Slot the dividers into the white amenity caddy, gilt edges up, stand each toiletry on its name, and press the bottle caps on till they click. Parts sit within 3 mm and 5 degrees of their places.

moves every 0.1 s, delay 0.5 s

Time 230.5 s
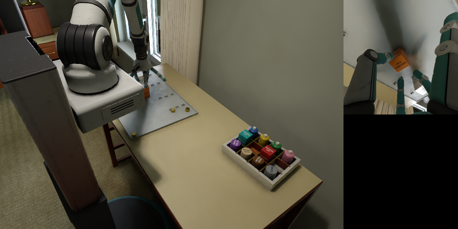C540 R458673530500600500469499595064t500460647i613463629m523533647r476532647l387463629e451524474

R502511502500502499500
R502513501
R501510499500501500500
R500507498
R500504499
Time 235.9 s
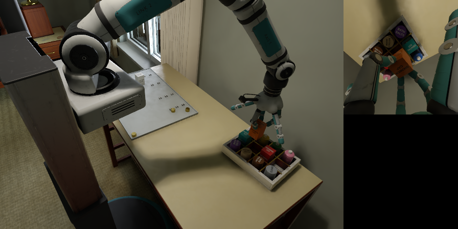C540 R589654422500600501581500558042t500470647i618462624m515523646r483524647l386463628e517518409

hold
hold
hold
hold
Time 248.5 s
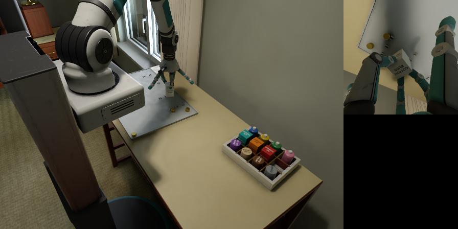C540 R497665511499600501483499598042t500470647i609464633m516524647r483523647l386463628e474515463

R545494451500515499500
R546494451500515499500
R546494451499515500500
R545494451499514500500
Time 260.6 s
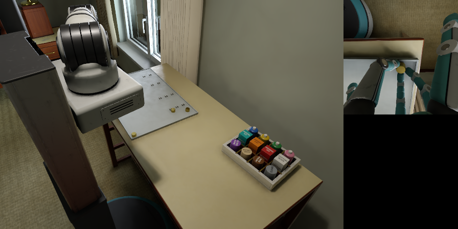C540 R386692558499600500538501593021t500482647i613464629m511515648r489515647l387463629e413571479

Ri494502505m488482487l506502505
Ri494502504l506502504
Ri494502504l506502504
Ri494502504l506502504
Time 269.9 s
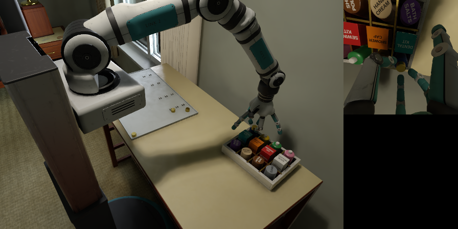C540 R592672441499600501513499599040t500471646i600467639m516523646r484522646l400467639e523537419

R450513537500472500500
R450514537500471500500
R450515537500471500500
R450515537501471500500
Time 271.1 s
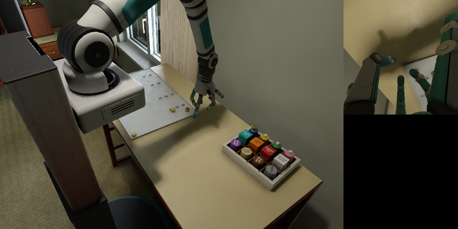C540 R535677484500600500424500566044t500470647i613464629m518525647r483524646l387463629e500525450

R500504499
R500502498
hold
hold
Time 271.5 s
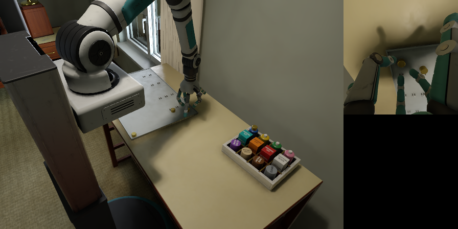C540 R519684495500600500413500549044t500470647i613464629m518525647r483524646l387463629e492530460

hold
hold
hold
R500499498
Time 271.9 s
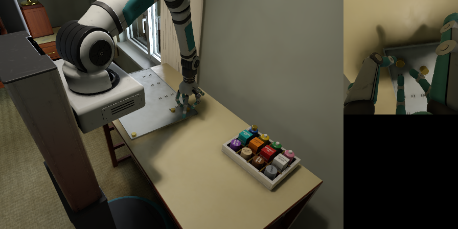C540 R519686495500600500413500550044t500470647i613464629m518525647r483524646l387463629e492531461

hold
R500499498
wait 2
R501505499t500502500m499498500r501499500
R501511500t500506500m497495500r503496500
R501513500t500509500m495493500r505493500
R500511500500501499500t500510500m493491500r506491500
R499507499t500506500m493491500r507491500
R499504499t500506500m496495500r503495500
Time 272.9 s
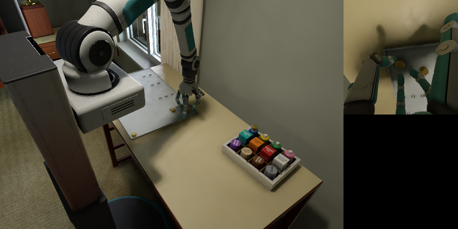C540 R519686495500600500413500550043t500470647i613464629m518525647r483524646l387463629e493532461

Rt500503500m498498499
Rt500510495i498500502m495493495r504494496l502501502
Rt500517489i495501504m491487490r509488491l506502505
Rt500519488i494502505m490485490r510487490
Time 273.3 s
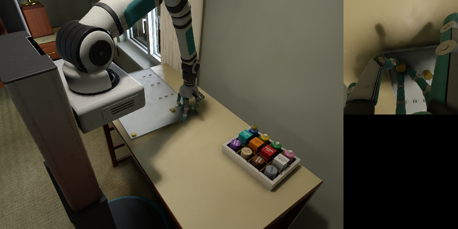C540 R520691495500600500413500550028t500479647i613464629m513518647r487519647l387463629e494536462

Rt500518489i494502505l506502505
Rt500520487i494502505m489484488r510485489l506502505
Rt500521486i494502505m488483488r511484489l506502505
Ri494502504l506502504
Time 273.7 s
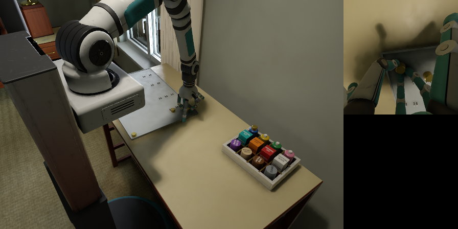C540 R519692495500600500414500550020t500482647i613464629m510515647r489515647l387463629e494537462

R501498498i494502504l506502504
R502492497i494502504l506502504
R505486495i493502504l507502504
R514483487500501500500m488482487l507502504
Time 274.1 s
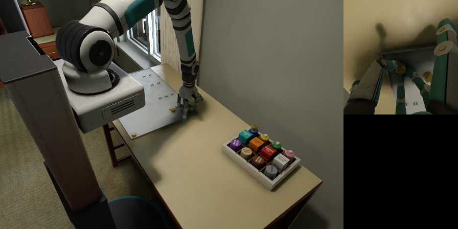C540 R519693496500600500414500550018t500483646i606466635m510514647r490514646l394466635e494537462

R525484477500504500500
R537483468501506500500i497501502l505502502
R543483462500508500500
R545483460500509500500
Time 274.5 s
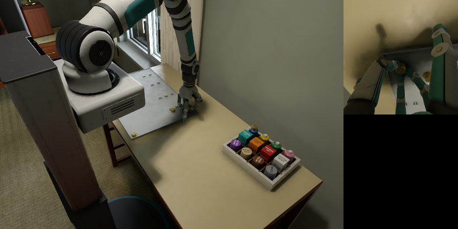C540 R520691495500600500414500550017t500484646i598468641m510514647r490514646l403468641e494534461

R546483461500509500500
R546483461500510500500i500500499
R546484460499511500500
R546484460499511500500
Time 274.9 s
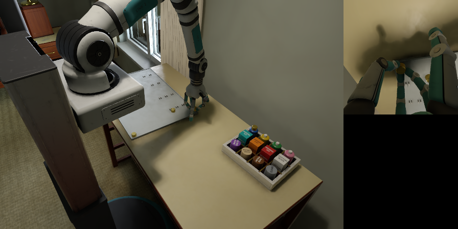C540 R530685487501600501416500555017t500484646i593470644m510514646r490514646l409470644e499530454

R546484461500511500500i498501501
R546484461500511499500
R546484460500510499500
R546485460499509500500
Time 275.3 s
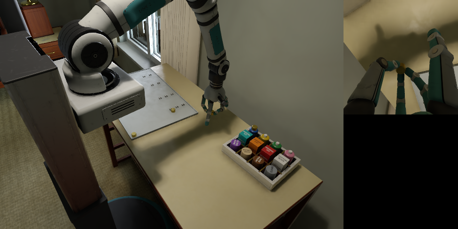C540 R550678470500600501425499566017t500484646i591470645m510514646r490514646l411471645e508526441

R546487461499509500500
R544491462500507500500
R541495465500506499500
R530503474
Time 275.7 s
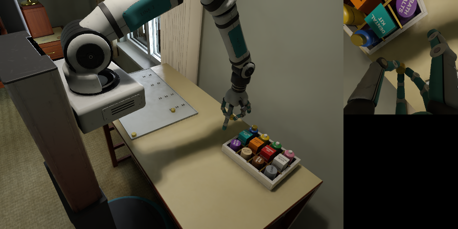C540 R571671454500600501437499578017t500484646i590471645m510514646r490514646l411471645e515526428

R518509484
R507509493
R501507498
R499504500
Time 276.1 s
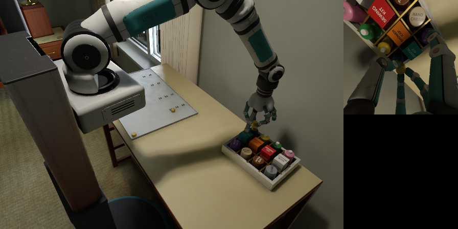C540 R591666437500600501447499585017t500484646i589471645m510514646r490514646l411471645e521531417

hold
hold
hold
hold
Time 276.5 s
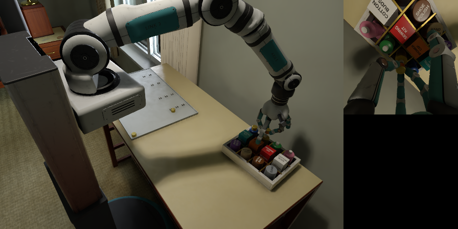C540 R601669429500600500450500586017t500484646i589471645m510514646r490514646l411471645e525539413

hold
R498499501
Rm489482487
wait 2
R498501501500500501500
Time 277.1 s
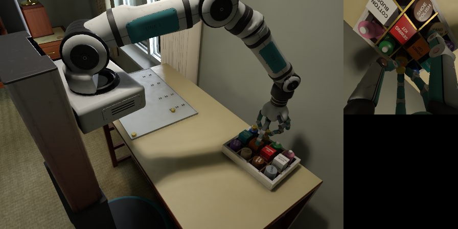C540 R601670429501600500450500586017t500484646i589471645m510514646r490514646l411471645e525540413

R497503501
hold
R499500500
hold
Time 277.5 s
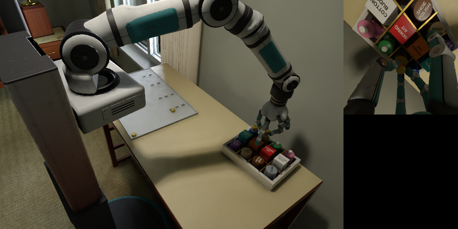C540 R601670429501600500450500586017t500484646i589471645m510514646r490514646l411471645e525540413

hold
R499501499
R500502498
R500504498
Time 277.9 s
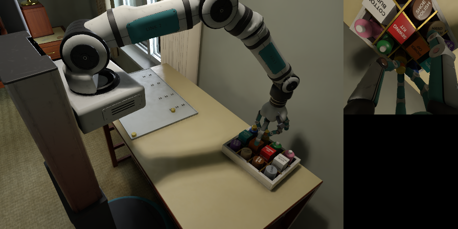C540 R600671430500600500450500586017t500484646i589471645m510514646r490514646l411471645e526541413

R499505499
R499506500
R499506500
R498506500
R497507500
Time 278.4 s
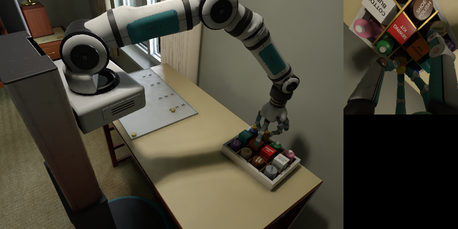C540 R601672429500600500450500586017t500484646i589471645m510514646r490514646l411471645e526542413

R497509500
R497510500500501501500
R497508499m488484488r511485489
R496509499
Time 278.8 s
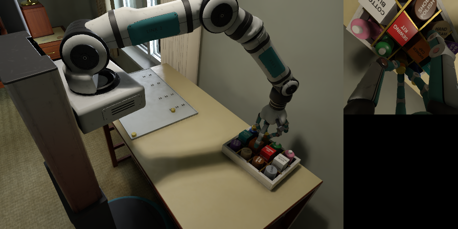C540 R601675429500600500450500586017t500484646i589471645m510514646r490514646l411471645e526544413

hold
hold
R498504499t500517490m491488492r508489492
R499499500t500506497m497496498r503496498
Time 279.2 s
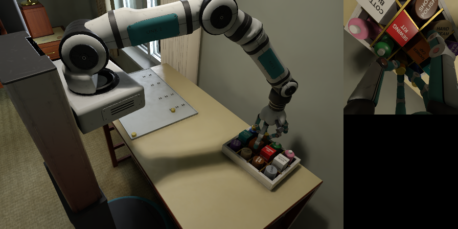C540 R601676429500600500450500587016t500483646i589471645m510513645r491513645l411471645e527545413

R499498500t500499500m501500500r500500501
Rr499500500
Rt500500499m500500499r499500499
Rt500500499m500501499r499501499
Rt500498500i502499499m501503500r498503500l498499499
R499498500t500493500i509497495m504507500r496507500l491497496
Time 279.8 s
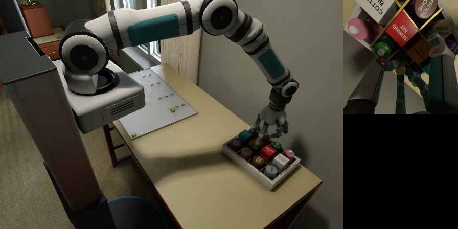C540 R601676430499600500451499587017t500483646i589471645m510513646r490513645l411471645e527545413

R499491500t500489500i513496492m506509501r494509501l485495491
R498482500t500492500i513496492l487496492
R496471501i512496491l487496491
R490466505500501500500i510497493l491497493
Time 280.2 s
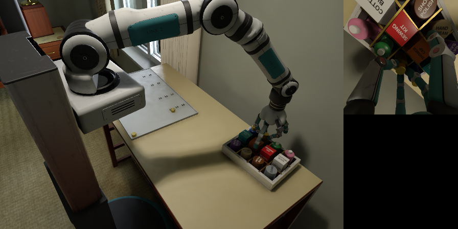C540 R601676430499600500451499587021t500480646i589471645m512515645r489514645l411471645e526545413

R472477518500506500500i508498494l492497494
R453493530500513500500i505498496
R444504536500517500500i503499497
R443508536500520500500
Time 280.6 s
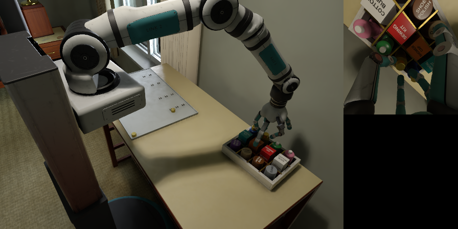C540 R600671430499600500451499587041t500470646i602467638m517523646r484523646l397467637e526542413

R444510536500522500500r500501500
R445511535500523501500
R445511535501524501500
R445511535501525500500
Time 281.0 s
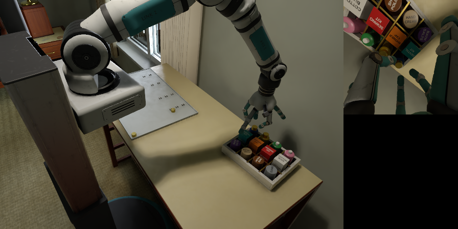C540 R583664441500600500466500594043t500470646i611464631m518524646r483524646l388463630e518525420

R444512534500525500500
R444512534500525501500
R445511535500525501500
R445511535500524500500
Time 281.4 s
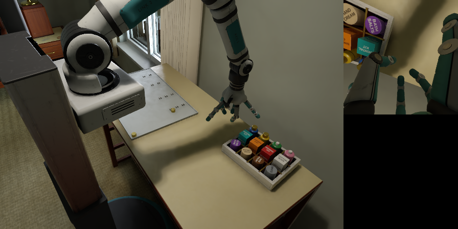C540 R559669456500600500499500600043t500470646i612464629m518524646r483524646l388463630e511520431

R445512534501523500500
R446512534501521500500
R448513532501518501500
R452513530501515501500
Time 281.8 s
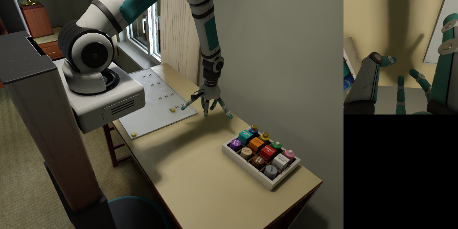C540 R535674472500600500536500593043t500470646i612464629m518524646r483524646l388463630e501519444

R464511523501510501500
R476509514500505500500
R488508506
R496507502
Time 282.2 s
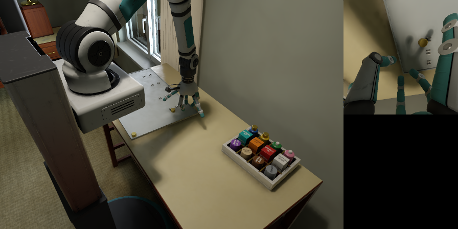C540 R514679485501600500561500579043t500470646i612464629m518524646r483524646l388463630e492521455

R500504500501500501500
R500502499
hold
hold
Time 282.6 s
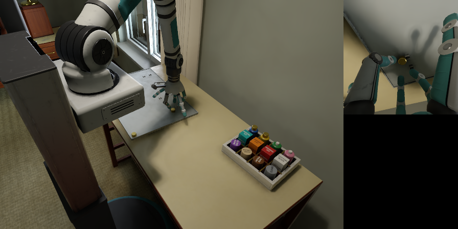C540 R500684494501600499570500571043t500470646i612464629m518524646r483524646l388463630e483525464

hold
hold
R501499498
R501499497
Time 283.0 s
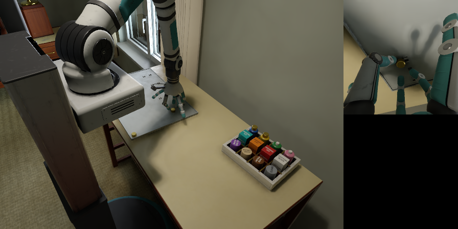C540 R499686494500600500571500571043t500470646i612464629m518524646r483524646l388463630e483527465

R501499497
hold
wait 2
R500505500t500503500m498498500r501498500
R500512501t500506500m496495500r503495500
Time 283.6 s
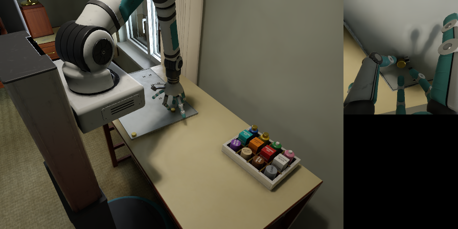C540 R500686494500600500571500571043t500470646i612464629m518524646r483524646l388463630e483527465

R500513500t500509500m494492500r505492500
R501510499t500510500m493491500r506491500
R500507498t500508500r505493500
R500504499t500505498i499500501m497496498r503496498l501501501
R500502499t500513493i496501503m493490493r507491494l504502504
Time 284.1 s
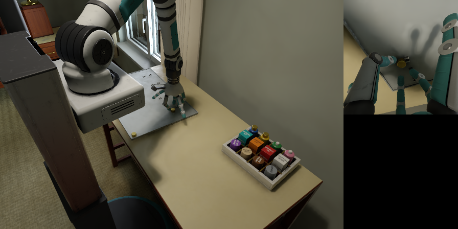C540 R500687494500600500570500571043t500471646i612464629m518524646r483524646l388463630e483528465

Rt500520487i494502505m489484488r510486489l506502505
Rt500518489i494502505m490486490r509487491l506502505
Rt500519488i494502505m490485490r509487491l506502505
Rt500513492i494502505m493489493r506492494l506502505
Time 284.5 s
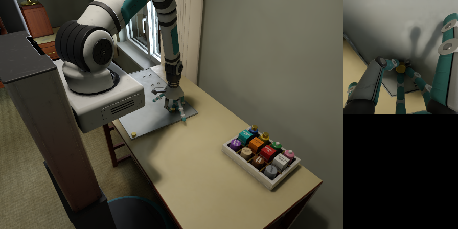C540 R500692494500600500570500571022t500481646i612464629m511515647r489516647l388463630e484532467

Ri494502504r506492495l506502504
Ri494502504l506502504
Ri494502504
R500498499i493502504l506502503
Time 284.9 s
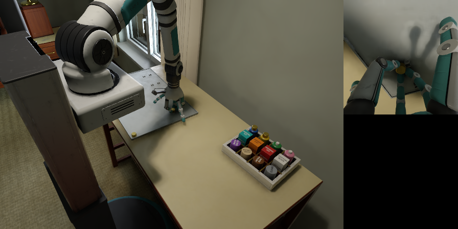C540 R500693494500600500570500571018t500483645i607465633m510514645r490513645l393465634e484533467

R500491498i493502504
R503484496i493502504l505501503
R513480488500502500500i495502503l505502503
R525479479500504500500
